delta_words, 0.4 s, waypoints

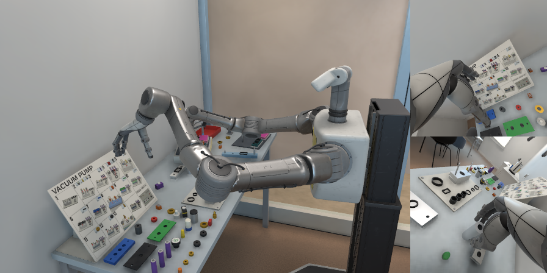R -119 726 1537, 0 100 0, -18 0 -98, 43, tips 14 21 134, 26 80 135, 7 80 135, -11 43 71. L -275 471 1078, 0 100 0, 95 0 -31, 104, tips 9 10 133, 25 -112 135, 6 -113 135, -11 -113 131. Base. Camera 1583, -2 36 93, 100 5 0

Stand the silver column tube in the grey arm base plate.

R right 1 close 10t501504500i500494500m500494500r500500499 L right 0 B500500500
